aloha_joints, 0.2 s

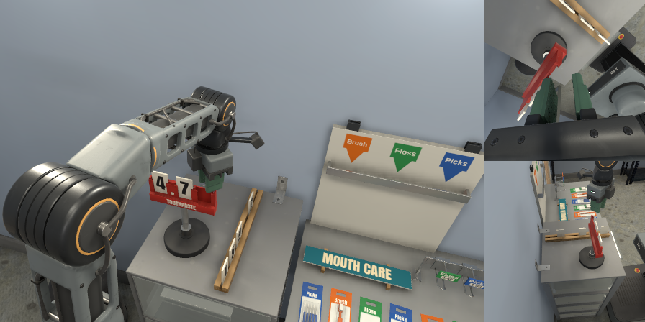R joints 12 2 101 2 76 35, 438 -75 256, 1 4 -100, -74 -67 -3, 24. Torso joints 494. Camera -120 -255 805, 75 15 -64, 22 -97 3
[0.217, 0.043, 1.769, 0.042, 1.330, 0.605, 0.25, 0.494]

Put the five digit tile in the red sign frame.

[0.291, 0.054, 1.829, 0.057, 1.264, 0.227, 0.25, 0.494]
